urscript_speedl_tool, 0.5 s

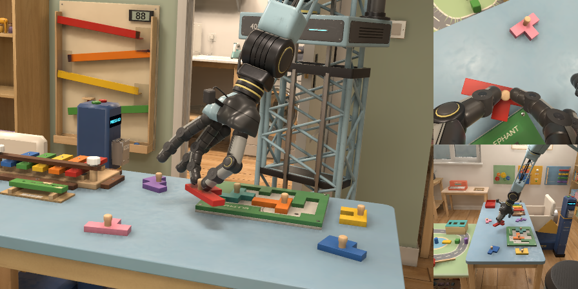R -10 293 1051, -42 87 -25, -65 -10 75, 11, tips 0 -18 176, 30 100 173, 0 16 178, -30 101 174. Camera 388, 1 21 98, 100 -6 0

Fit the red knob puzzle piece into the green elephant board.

speedl(in_tool([-0.099, -0.052, -0.061, 0.58, 0.12, -1.08]), a=5)
rq_move(255)
set_thumb([0.000, 0.000, 0.000])
set_index([0.000, 0.000, 0.000])
set_middle([0.000, 0.000, 0.000])
set_ring([0.000, 0.000, 0.000])
